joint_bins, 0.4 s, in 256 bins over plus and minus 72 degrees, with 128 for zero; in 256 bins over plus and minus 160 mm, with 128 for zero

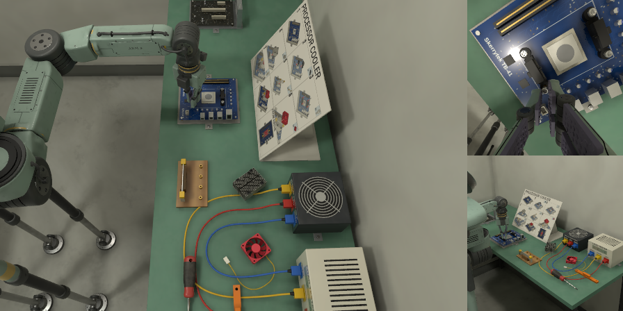R joints -94 94 83 98 -96 -96 115, 597 364 856, 0 0 -100, 87 -50 0, 8. Torso joints 610. Camera 668 -338 1745, 5 48 -87, 100 -4 3

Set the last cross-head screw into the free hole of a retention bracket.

128 126 129 129 130 129 128 12 128
